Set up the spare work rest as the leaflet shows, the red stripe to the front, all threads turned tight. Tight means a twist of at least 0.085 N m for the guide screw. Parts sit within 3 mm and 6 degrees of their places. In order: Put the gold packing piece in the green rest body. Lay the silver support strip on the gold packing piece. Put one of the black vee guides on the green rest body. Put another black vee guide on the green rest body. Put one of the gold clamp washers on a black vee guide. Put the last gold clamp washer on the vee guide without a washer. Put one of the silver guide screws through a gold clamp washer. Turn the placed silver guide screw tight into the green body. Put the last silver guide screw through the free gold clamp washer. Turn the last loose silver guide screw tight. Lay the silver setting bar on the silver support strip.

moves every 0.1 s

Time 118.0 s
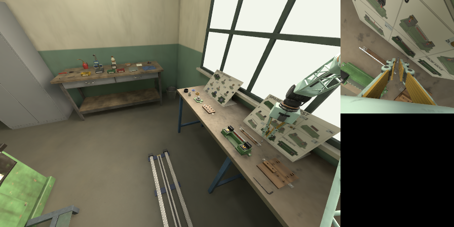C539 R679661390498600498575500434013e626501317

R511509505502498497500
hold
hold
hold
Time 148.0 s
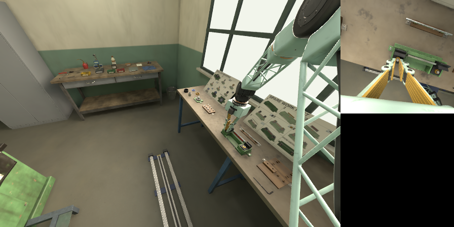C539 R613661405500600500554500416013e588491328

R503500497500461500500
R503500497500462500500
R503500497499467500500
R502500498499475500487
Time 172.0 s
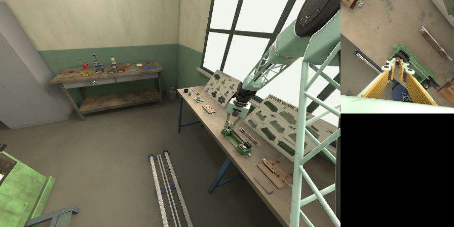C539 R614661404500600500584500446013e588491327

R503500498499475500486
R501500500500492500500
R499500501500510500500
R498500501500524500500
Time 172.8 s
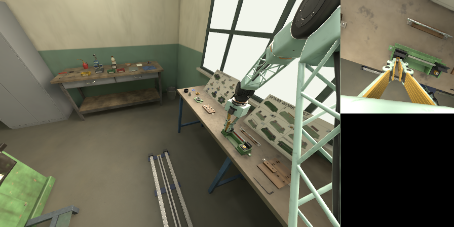C539 R613661406500600499543499410008e588491328

R499499504501540500500
R499499504501540500500
R500499504501540500500
R501499504501540500500
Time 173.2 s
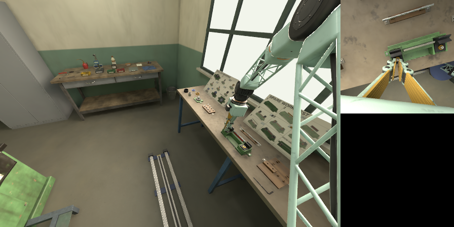C539 R612661408500600499483499402008e588492329

R501499503501536500500
R501499503501528500500
R501499501501515499510
R500499499501496499505
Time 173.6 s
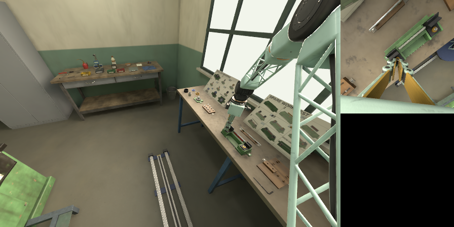C539 R613661409500600500452500412008e588493330

R499499498501479500500
R499499497500468500500
R499501496500462500500
R499501495500459500500
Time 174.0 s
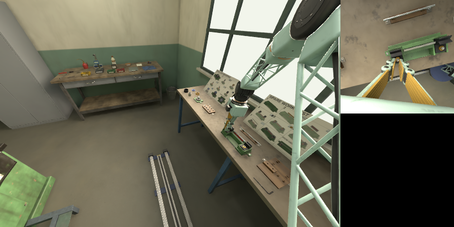C539 R612661407500600500500500400013e588492329

R501500495500459500500
R501499496500460500500
R502499496500460500500
R502500496500461500500
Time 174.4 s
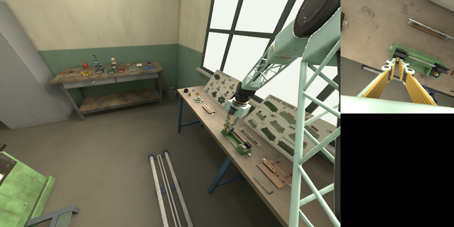C539 R613661405500600501559501419013e588491328

R503500497499461500500
R503500498499463500500
R503500498500470500500
R502500499500481500487
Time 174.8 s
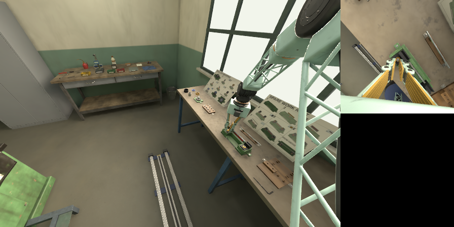C539 R614661404500600500589500454013e589491327

R500500500500499500500
R499500501500516500500
R498500502500529500500
R497500502500536500500
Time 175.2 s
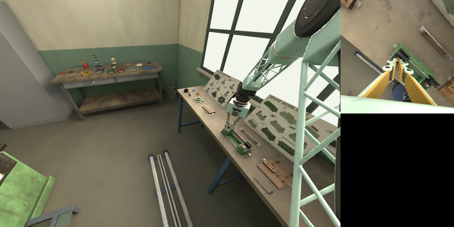C539 R613661405500600500575500434008e589491328

R497500503500539500500
R497500504500540500500
R498500504501540501500
R499500504501540501500
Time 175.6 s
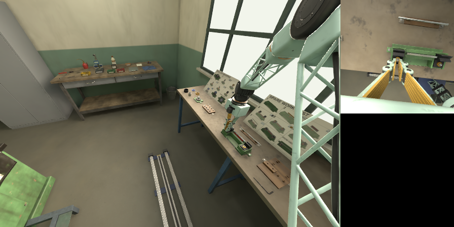C539 R612661406500600499523499403008e588492329

R500500504501540500500
R500500504501540499500
R501500504501539499500
R501500503501533501500
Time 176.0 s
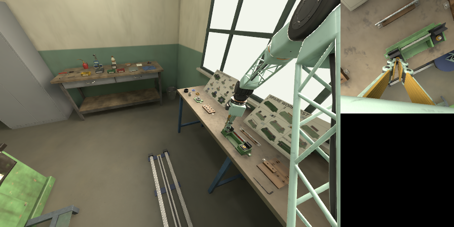C539 R613661408500600499464499407008e587492330

R501500502501525501500
R501500501501514499500
hold
R500500500500501500500
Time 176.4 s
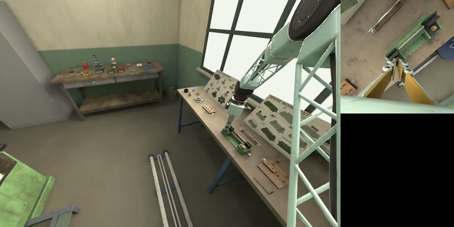C539 R613661409501600500448501415007e588492329

hold
hold
R500500499500491499510
R499500498500480499505
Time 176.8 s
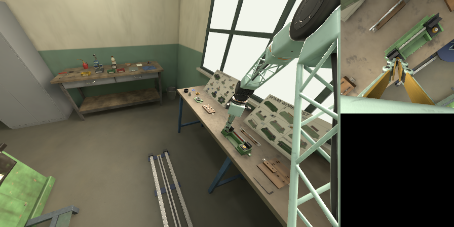C539 R613661408500600500456500410009e588492329

R499500497500471500500
R499501496499463500500
R499500496500460500500
R499500496500460500500
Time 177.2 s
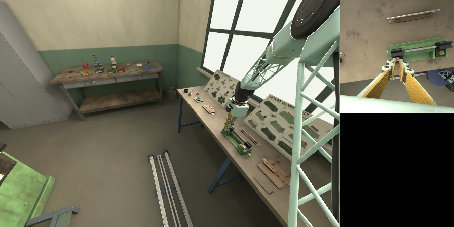C539 R612661407500600500510500400013e588492329

R501500495500460500500
R502500496500460500500
R503499496500461500500
R503500497499461500500
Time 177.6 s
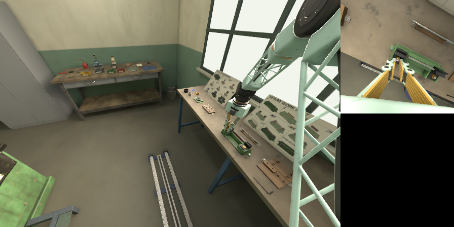C539 R613661405500600500565500424013e588491328

R503500497499461500500
R503500498500467500500
R502500499500475500487
R501500500500492500500
